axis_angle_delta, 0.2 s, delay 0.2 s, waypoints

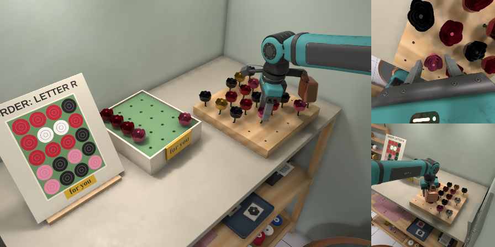R 565 -31 885, 3 4 -100, 77 -64 0, 56. Camera 71 706 1515, 60 -50 -63, -63 -77 1

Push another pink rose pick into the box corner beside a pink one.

position: 0.0 0.0 0.0; rotation: -0.11 0.99 0.12 0.4; gripper: 3.7
